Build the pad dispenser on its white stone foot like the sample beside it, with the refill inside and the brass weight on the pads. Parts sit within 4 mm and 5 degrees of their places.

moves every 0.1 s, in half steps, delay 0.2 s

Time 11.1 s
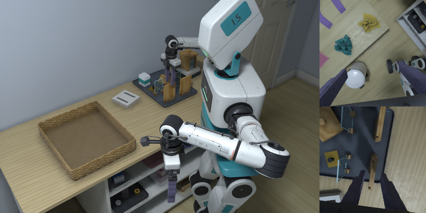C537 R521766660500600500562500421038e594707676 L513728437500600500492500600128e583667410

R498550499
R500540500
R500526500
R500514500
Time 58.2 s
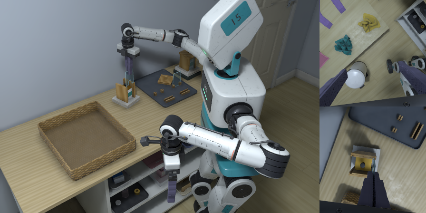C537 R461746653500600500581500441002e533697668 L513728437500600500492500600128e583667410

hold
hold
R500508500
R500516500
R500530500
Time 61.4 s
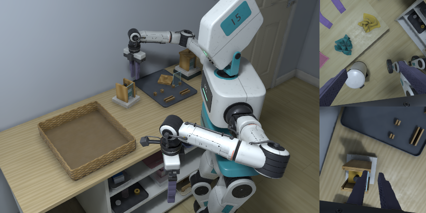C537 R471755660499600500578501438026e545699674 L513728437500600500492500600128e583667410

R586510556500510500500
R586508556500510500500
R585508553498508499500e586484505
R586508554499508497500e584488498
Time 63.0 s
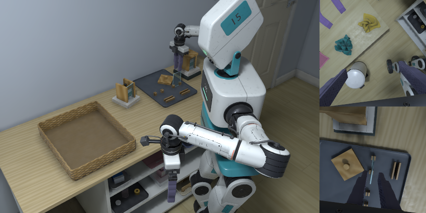C537 R534765700500600500562500422026e604690673 L513728437500600500492500600128e583666410

hold
R498506499
R496514499
R496526499
R498536499500502500500
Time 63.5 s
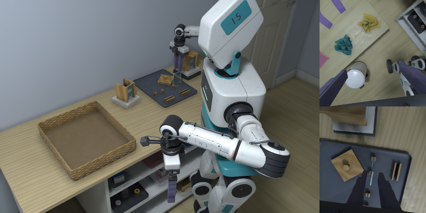C537 R534766700500600500562500422026e604690673 L513728437500600500492500600128e583666410

R498538499
R498532499500500500500
R500522500
R502512501
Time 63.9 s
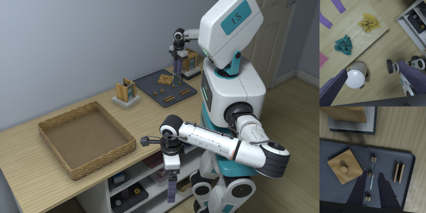C537 R534773700500600500561500421026e603690674 L513728437500600500492500600128e583666410

hold
hold
R500500500500500500474
hold
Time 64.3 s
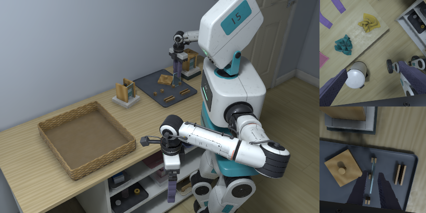C537 R534776700500600500562500421026e602691674 L513728437500600500492500600128e583666410

hold
hold
hold
hold
hold
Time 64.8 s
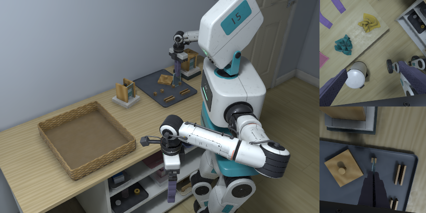C537 R534776700500600500562500421002e602691674 L513728437500600500492500600128e583666410

hold
R500490500
R498478499
R497460497
R495444496e505502498
R480436490500498500500
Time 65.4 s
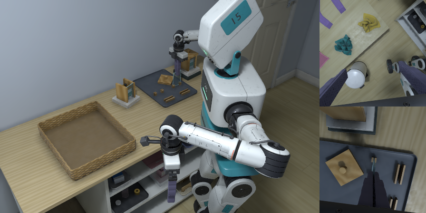C537 R534774700500600500562500421002e602690674 L513728437500600500492500600128e583666410

R460438483500496500500
R437450474501494498500
R420460468499494497500
R409466463500492500500
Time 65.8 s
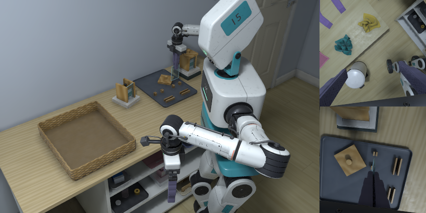C537 R529761698499600500563501422002e601690674 L513728437500600500492500600128e583667410

R405466462499492502500
R406466460500492500500
R406468460500492500500
R406468460502490501500
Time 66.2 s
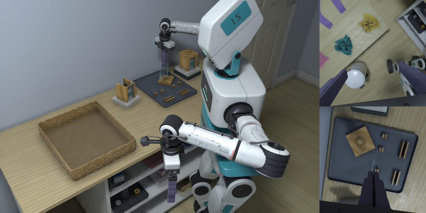C537 R510752690500600500567500426002e583691679 L513728437500600500492500600128e583666410

R406468460501490503500
R406468460499492502500
R405468462500492500500
R405470462502492501500e398498465 Le500500500
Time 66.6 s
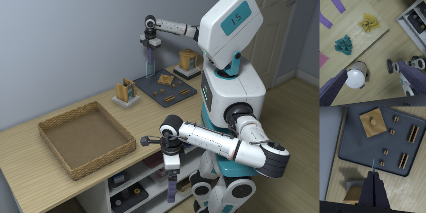C537 R489745681500600500572500431002e561695678 L513728437500600500492500600128e583667410

R404474459502492501500e405490457
R404476459501492503500e404486449
R405484462501492503500
R418496467502492501500
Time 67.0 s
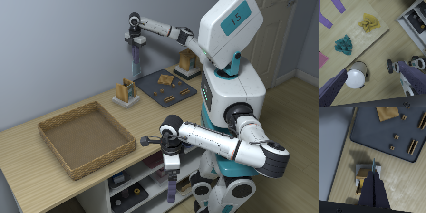C537 R467738672501600499576499435002e538696670 L513728437500600500492500600128e583666410

R435508473502494501500
R459516484501496503500
R479520494
R492518499
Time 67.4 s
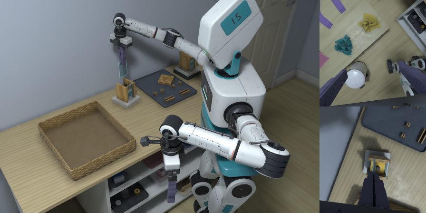C537 R449737664501600500580499440002e520693657 L513728437500600500492500600128e583666410

R498512499
hold
hold
hold
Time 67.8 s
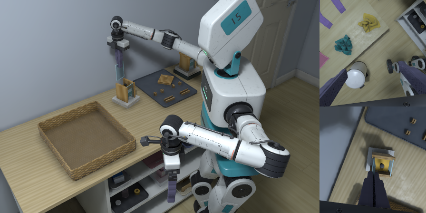C537 R446740663500600500580500440002e518694656 L513728437500600500492500600128e583666410

hold
R499504502
R499506502
R499508502
R499510502
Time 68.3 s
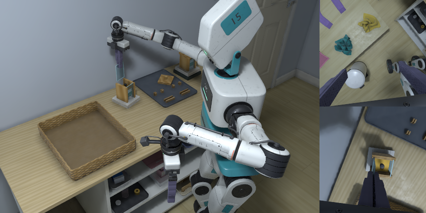C537 R446741663500600500580500440002e518694656 L513728437500600500492500600128e583666410

R502510501
R502510501
R500510500
R500510500
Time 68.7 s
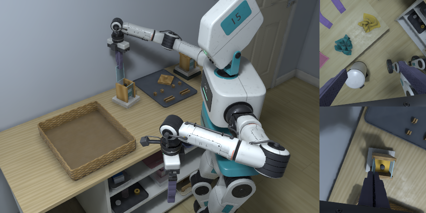C537 R447743664500600500580500440002e519695657 L513728437500600500492500600128e583666410

R500510500
R500508500
R500506500
hold
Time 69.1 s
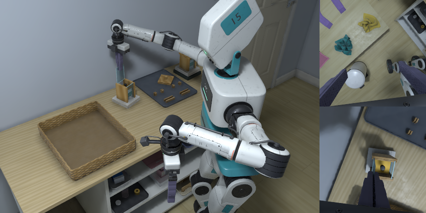C537 R447745664500600500580500440002e519696657 L513728437500600500492500600128e583666410

hold
R500500500
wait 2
R500508500
R500516500
R500530500
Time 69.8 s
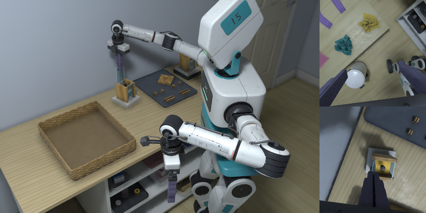C537 R447746664500600500580500440002e519696657 L513728437500600500492500600128e583666410

R500542500
R498548499
R500550500
R500550500
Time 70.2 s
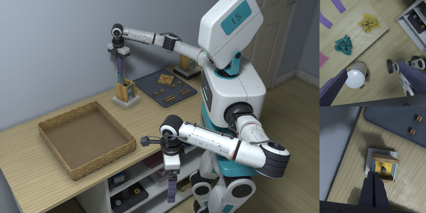C537 R447752664500600500580500440002e520699658 L513728437500600500492500600128e583666410

R500550500
R500544500
R500538500
R500526500
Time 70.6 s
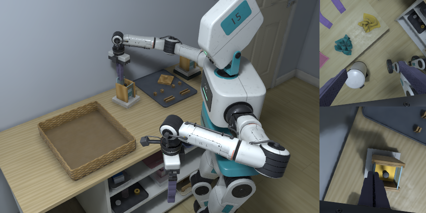C537 R446764664500600500580500440002e521704658 L513728437500600500492500600128e583666410

R500518500
R500510500
R500506500
hold
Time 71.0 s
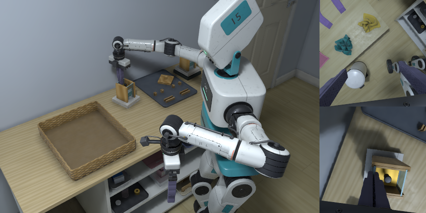C537 R446770664500600500580500440002e521706658 L513728437500600500492500600128e583666410

hold
R500500500500500500511
R500498500
R500490500
R499480502
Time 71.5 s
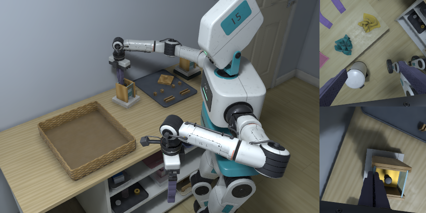C537 R446771664500600500580500440002e521706658 L513728437500600500492500600128e583666410

R501462503
R505448504
R517450513500498500500
R532460523500494500535
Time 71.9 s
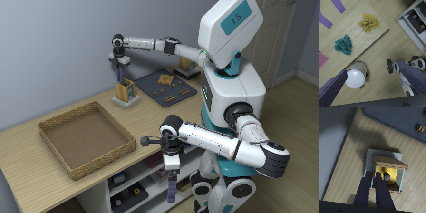C537 R447765664500600500580500440013e521704658 L513728437500600500492500600128e583666410

R552482539500492500500
R566502551500490500500
R575516556498488499500
R579524558498488499500
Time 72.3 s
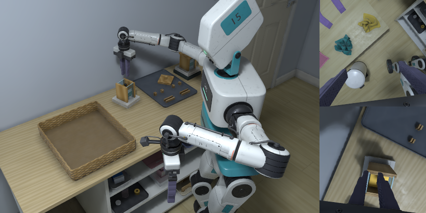C537 R456758671499600500583501444034e528702664 L513728437500600500492500600128e583666410

R580528560500488500500
R581530558501488498500
R579530558501488498500
R578532560498488499500
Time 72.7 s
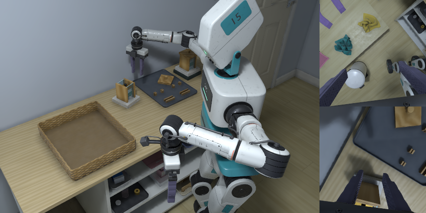C537 R473763684499600500588501452048e546701674 L513728437500600500492500600128e583666410

R578532560498488499500
R579530558500488500500
R579530558500488500500e559478507
R576530559500488500500e550484504
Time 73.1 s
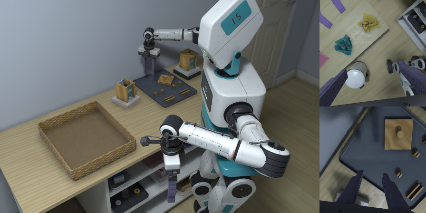C537 R491771697500600500592500461048e562697678 L513728437500600500492500600128e583666410

R574532558500488500500
R571532555500488500500
R560534544501490498500
R546532532501494498500
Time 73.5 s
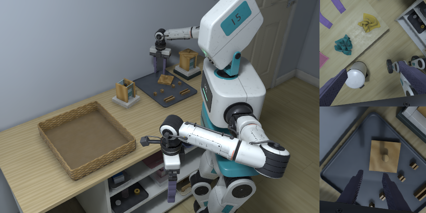C537 R508778710499600500595501470048e573692679 L513728437500600500492500600128e583667410

R524526520500496500500
R511516511
R503508503
hold
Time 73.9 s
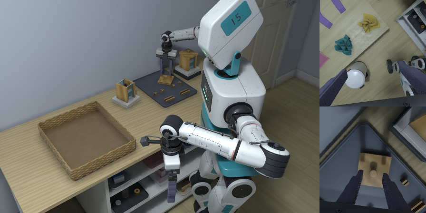C537 R516784716500600499597500475048e576691679 L513728437500600500492500600128e583667410

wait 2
R501502498
R499504497
R501506498
R501508498
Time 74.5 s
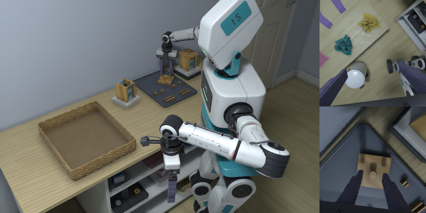C537 R516785716500600500597500475048e576691679 L513728437500600500492500600128e583667410

R501510498
R500512500
R500512500
R498510499
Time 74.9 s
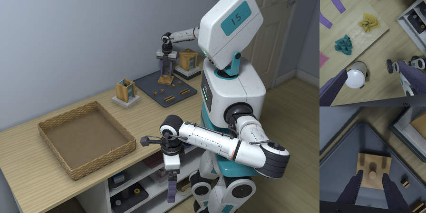C537 R517787716500600500597500474048e576691679 L513728437500600500492500600128e583667410

R498510499
R500512500
R500512500
R500510500
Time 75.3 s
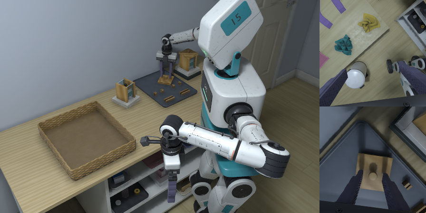C537 R516789716500600500597500474048e575692679 L513728437500600500492500600128e583667410

R500508500
R500506500
R500504500
hold
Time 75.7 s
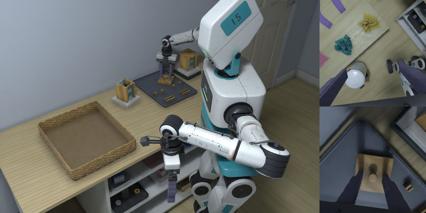C537 R516791716500600500597500474048e574692679 L513728437500600500492500600128e583667410

hold
R500500500500500500460
R500500500500500500460
R500500500500500500460
hold
R500500500500500500473
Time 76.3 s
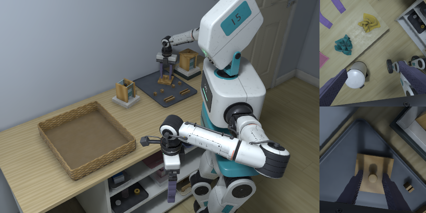C537 R516792716500600500597500474048e574692679 L513728437500600500492500600128e583667410

hold
hold
R500492500
R498480499
R490464492500494500500
